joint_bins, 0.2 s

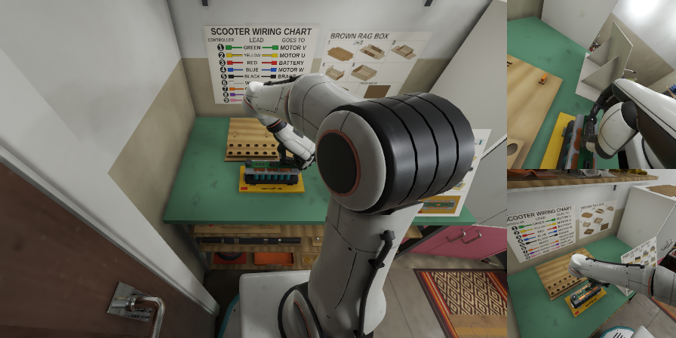R joints -13 9 108 -65 102 98, 509 -32 94, 1 -3 -100, -30 -95 3, 9, tips 25 45 154, 25 86 156, 9 64 89, -14 61 80, -31 59 72. Torso joints 371. Base. Camera 20 153 635, 66 -4 -75, -5 -100 0

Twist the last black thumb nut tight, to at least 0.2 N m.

140 153 95 133 179 153 0 128 128 128 128 128 128 128 128 128 128 128 128 128 128 128 128 128 128 128
